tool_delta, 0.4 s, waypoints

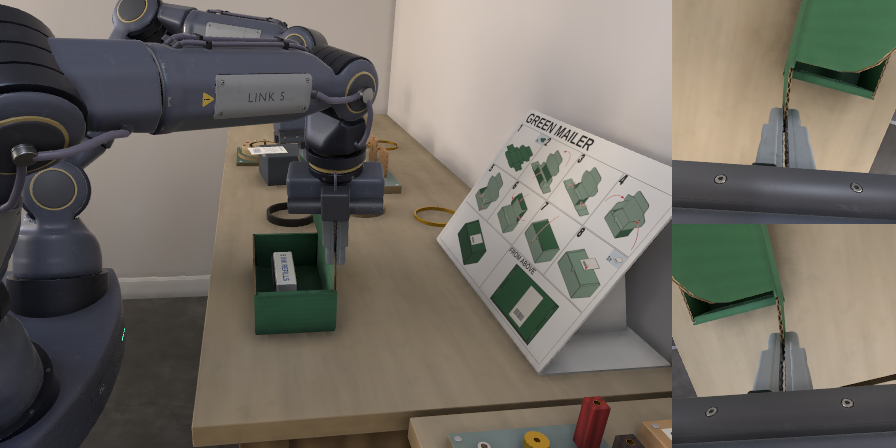R 11 305 634, 4 98 19, 100 -3 -1, 2. L -30 304 904, 9 98 -18, -95 3 -32, 2. Base. Camera 445, 2 39 92, 100 -4 0

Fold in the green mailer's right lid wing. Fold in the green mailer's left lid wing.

R506479500490500554501 L505521501510500446501 B500500500
